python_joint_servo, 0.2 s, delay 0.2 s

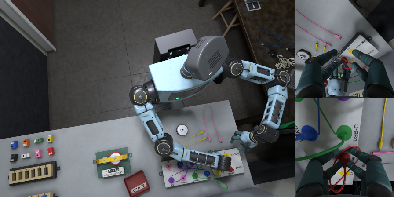R joints 66 -4 -74 59 63 -84 -112, 502 93 70, 3 13 -99, -99 14 -1, 23, tips 19 -20 131, 19 20 131, -19 11 130, -19 -12 130. L joints 58 66 -57 117 -96 84 76, 447 227 165, 13 -23 -97, 87 49 0, 34, tips 19 25 131, 19 -25 131, -19 -26 131, -19 26 131. Torso joints 728. Base. Camera 293 -269 1209, -23 8 -97, 30 95 0
right.servo_j([1.154, -0.074, -1.299, 1.038, 1.104, -1.469, -1.961])
right.gripper.move(0.023)
right.move_thumb(0.019, -0.020, 0.131)
right.move_index(0.019, 0.020, 0.131)
right.move_middle(-0.019, 0.011, 0.130)
right.move_ring(-0.019, -0.012, 0.130)
left.servo_j([1.017, 1.156, -1.002, 2.047, -1.674, 1.459, 1.327])
left.gripper.move(0.034)
left.move_thumb(0.019, 0.025, 0.131)
left.move_index(0.019, -0.025, 0.131)
left.move_middle(-0.019, -0.026, 0.131)
left.move_ring(-0.019, 0.026, 0.131)
torso.move(0.728)
base.move(0.000, 0.000, 0.000)

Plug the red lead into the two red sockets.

right.servo_j([1.158, -0.076, -1.300, 1.036, 1.105, -1.480, -1.959])
right.gripper.move(0.009)
right.move_thumb(0.019, -0.013, 0.129)
right.move_index(0.019, 0.009, 0.128)
right.move_middle(-0.019, 0.002, 0.128)
right.move_ring(-0.019, -0.003, 0.127)
left.servo_j([1.018, 1.157, -1.001, 2.050, -1.673, 1.460, 1.329])
